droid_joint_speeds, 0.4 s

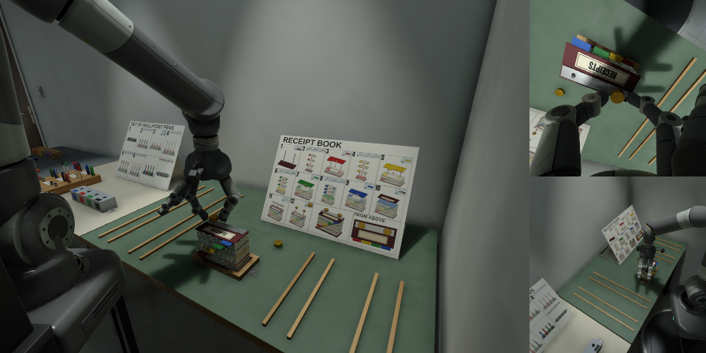R joints -4 -3 -49 131 -18 60 -143, 312 -249 125, 0 2 -100, 11 99 2, 29, tips 0 -27 176, 30 125 157, 0 25 178, -30 121 160. Torso joints 624. Base. Camera -286 -436 449, 93 7 -35, 7 -100 -3

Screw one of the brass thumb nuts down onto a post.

[-0.02, 0.01, -0.02, 0.00, 0.00, 0.01, -0.66, 0.90, 0.000, 0.022, 0.000, 0.000, 0.000, 0.000, 0.000, -0.018, 0.000, 0.000, -0.003, 0.003, 0.000, 0.000, 0.000, 0.000]
